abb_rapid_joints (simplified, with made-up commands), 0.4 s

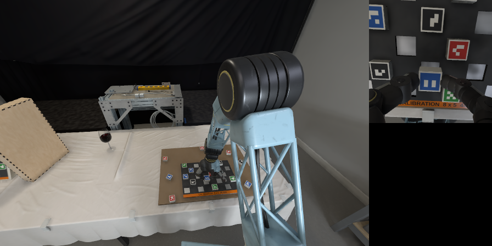R joints -26 25 -16 131 17 25 77, 526 105 816, 1 1 -100, 16 -99 -1, 28, tips 0 -27 175, 30 106 172, 0 24 177, -30 108 171. Torso joints 415. Base. Head 5 35. Camera 28 210 1583, 81 6 -58, 8 -100 0
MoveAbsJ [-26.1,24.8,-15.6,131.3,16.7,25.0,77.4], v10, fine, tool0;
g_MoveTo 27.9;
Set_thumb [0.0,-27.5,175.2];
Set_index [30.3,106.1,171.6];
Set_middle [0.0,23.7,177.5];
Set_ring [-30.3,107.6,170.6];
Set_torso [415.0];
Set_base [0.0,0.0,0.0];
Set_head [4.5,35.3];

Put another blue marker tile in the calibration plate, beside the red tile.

MoveAbsJ [-25.8,26.4,-14.9,131.4,16.9,23.4,76.7], v30, fine, tool0;
g_MoveTo 13.0;
Set_thumb [0.0,-11.5,169.8];
Set_index [30.3,107.9,170.7];
Set_middle [0.0,-0.7,167.3];
Set_ring [-30.3,107.8,170.6];
